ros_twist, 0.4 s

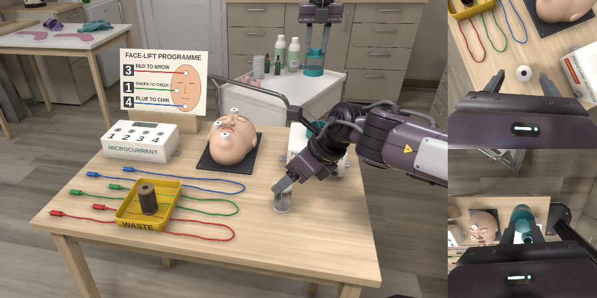R 588 -114 275, 0 0 -100, -82 -58 0, 31. L 425 239 98, 53 2 -85, 5 -100 0, 75. Base. Camera 126 734 551, 59 -59 -55, -72 -69 -4

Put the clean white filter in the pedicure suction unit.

right_twist: {linear: {x: 0.000, y: 0.000, z: 0.000}, angular: {x: 0.00, y: 0.00, z: 0.00}}
right_gripper: {position: 0.000}
left_twist: {linear: {x: -0.005, y: -0.003, z: -0.003}, angular: {x: 0.00, y: 0.00, z: 0.00}}
left_gripper: {position: 0.075}
cmd_vel: {linear: {x: 0.000, y: 0.000}, angular: {z: 0.000}}
